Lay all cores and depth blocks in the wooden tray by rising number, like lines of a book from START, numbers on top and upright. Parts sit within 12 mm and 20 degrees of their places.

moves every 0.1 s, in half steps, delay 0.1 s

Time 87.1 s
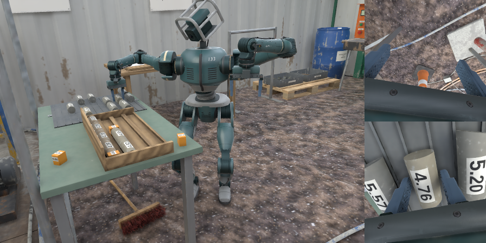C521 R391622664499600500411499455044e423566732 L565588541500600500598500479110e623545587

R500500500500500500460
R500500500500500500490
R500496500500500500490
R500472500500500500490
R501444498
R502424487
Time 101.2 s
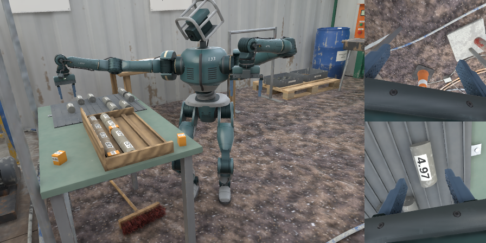C521 R327605632499600500411500455064e394568661 L565588541500600500598500479110e623545587

R503572499
R502582501
R500566500
R500536500
R500512500
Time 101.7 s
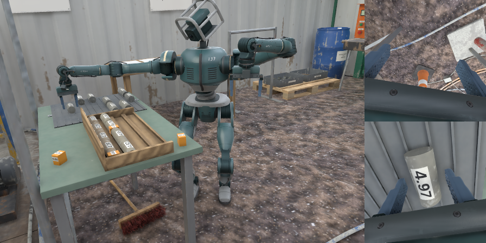C521 R327622632499600501411499455064e393574666 L565588541500600500598500479110e623545587

hold
R500500500500502500460
R500500500500502500460
R500500500500500500460
R500500500500498500460
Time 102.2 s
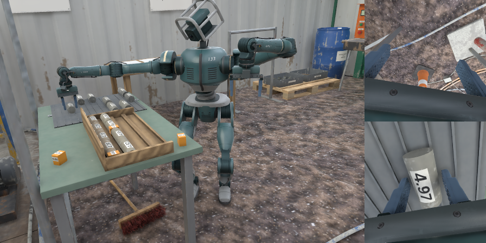C521 R327622631499600501410499456049e393575667 L565588541500600500598500479110e623545587

R500500500500500500460
R500500500500500500490
R500496500500500500490
R500472500500500500490
R501442498
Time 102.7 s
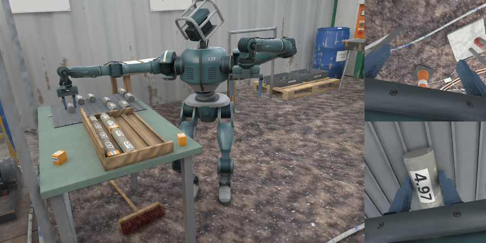C521 R327621632499600501410499456042e393575667 L565588541500600500598500479110e623545587

R502414497
R506400494
R526416476
R548442453
R565472435
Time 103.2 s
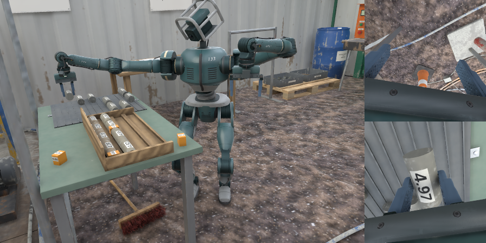C521 R331600628499600501410499456042e394568662 L565588541500600500598500479110e623545587

R572492428
R576500426e499506502
R578500422e500500493
R578500422
R575500423
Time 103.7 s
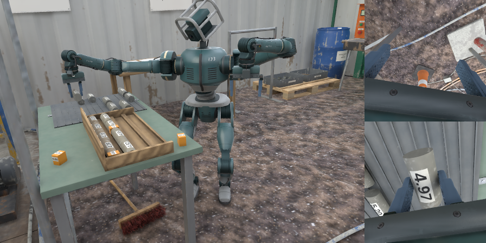C521 R350598608498600501410499456042e394570664 L565588541500600500598500479110e623545587

R575500423500498500500
R577500424
R577498424
R574498425
R574498425
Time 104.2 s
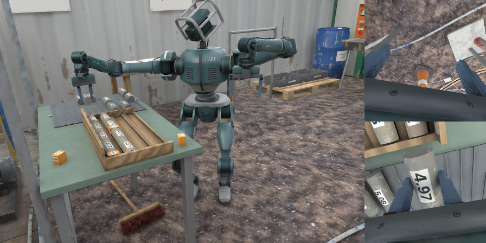C521 R371598587498600501411499455042e395571654 L565588541500600500598500479110e623545587

R577500424e518488445
R576498426e521484447
R574498425e526482443
R574498425e532484435
R574498425e537488433
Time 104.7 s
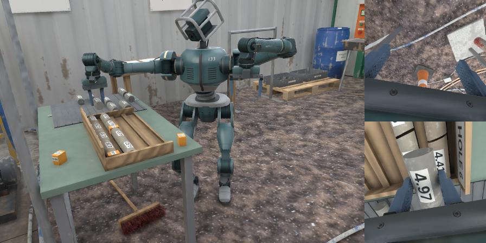C521 R391598567498600501411499455042e400568639 L565588541500600500598500479110e623545587

R574502425e543492432
R574508425e548494431
R573516426
R571524430
R564526437
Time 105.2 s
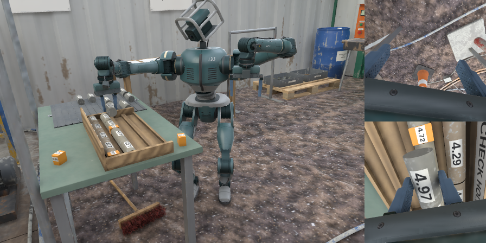C521 R411601546499600501411499455042e413566620 L565588541500600500598500479110e623545587

R553524446
R531514468
hold
hold
hold
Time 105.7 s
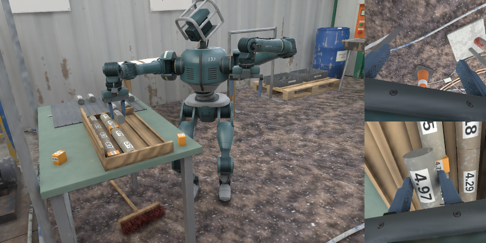C521 R421605537498600501411499455042e423567610 L565588541500600500598500479110e623545587

B501501500
B503503500
B507508500
B512515500
B517521500
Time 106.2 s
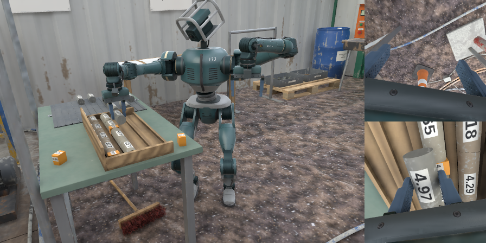C521 R422605535499600501411499455042e424567609 L566588538500600500598500479110e624545585

B521525500
B525529500
B528532500
B529535500
B530536500
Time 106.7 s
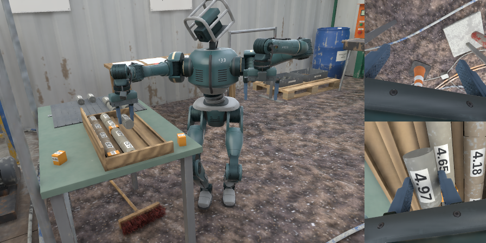C521 R434605519499600501411499455042e435567594 L578588522500600500598500479110e636545571

B529535500
B528534500
B527532500
B524529500
B521525500
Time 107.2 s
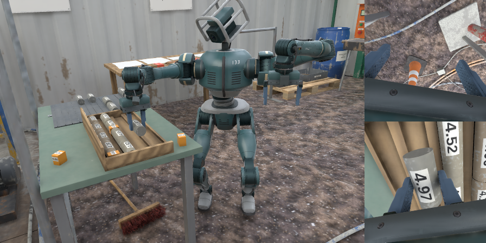C521 R449605500498600501411499455042e450567575 L593588503499600500598500479110e651545551

B517520500
B512514500
R500498500 B507508500
hold
hold
